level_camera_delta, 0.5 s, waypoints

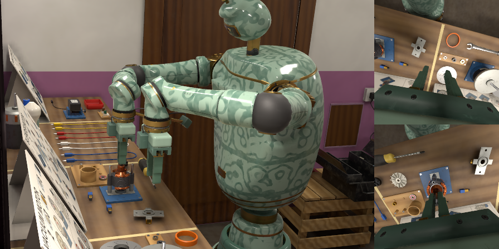R -155 565 1436, -1 100 0, 34 0 -94, 9. L -48 513 1208, 0 100 0, 34 0 -94, 40. Base. Camera 682, 2 30 96, 100 -7 0

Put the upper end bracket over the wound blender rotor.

R500472503500501500516 L495564545500515500538 B500500500
